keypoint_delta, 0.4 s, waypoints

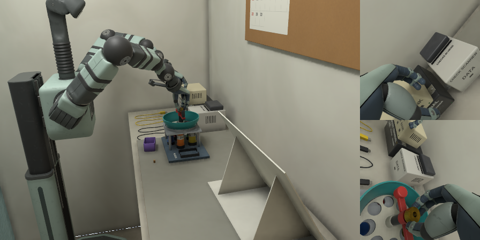R -16 429 1299, -1 100 0, 65 1 76, 18, tips 10 24 104, 20 55 105, 5 53 104, -8 35 48. L -28 424 1588, 1 100 0, -99 1 -17, 45, tips 12 -10 105, 20 -68 105, 6 -68 105, -9 -34 55. Base. Camera 620, -2 35 94, 100 5 0

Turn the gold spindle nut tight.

R498500502504500528500500472t505514496i499492498m500498499r500501499 L500501501496499499505499500t500500500i500500500m500500500r500500499 B500499500
